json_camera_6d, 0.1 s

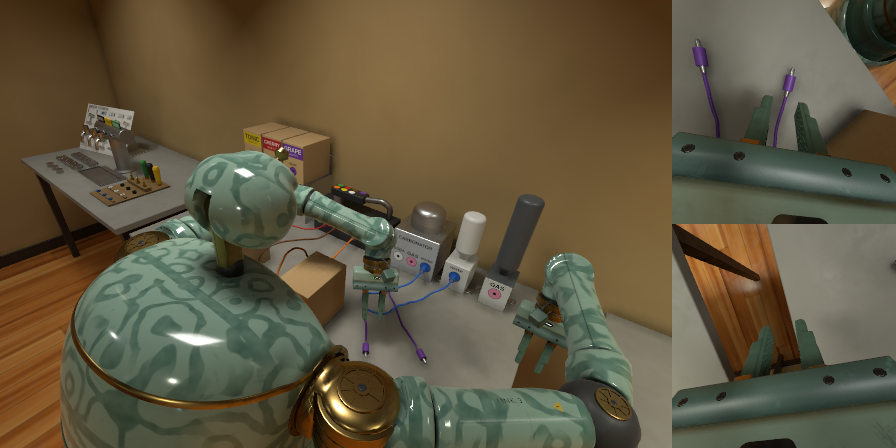R 416 296 710, -20 93 30, -77 -34 55, 27. L 93 233 852, -6 98 17, -100 -6 1, 28. Base. Camera 732, 4 -86 -51
{"right": {"position": [0.416, 0.296, 0.710], "rotation": [-0.612, 0.120, -0.782, -0.765, -0.339, 0.547], "gripper": 0.027}, "left": {"position": [0.093, 0.233, 0.852], "rotation": [-0.020, 0.168, -0.985, -0.998, -0.063, 0.010], "gripper": 0.028}, "base": [0.000, 0.000, 0.000]}

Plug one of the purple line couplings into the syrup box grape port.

{"right": {"position": [0.416, 0.296, 0.710], "rotation": [-0.612, 0.119, -0.782, -0.765, -0.339, 0.547], "gripper": 0.027}, "left": {"position": [0.086, 0.257, 0.861], "rotation": [-0.045, 0.124, -0.991, -0.997, -0.071, 0.036], "gripper": 0.028}, "base": [0.000, 0.000, 0.000]}
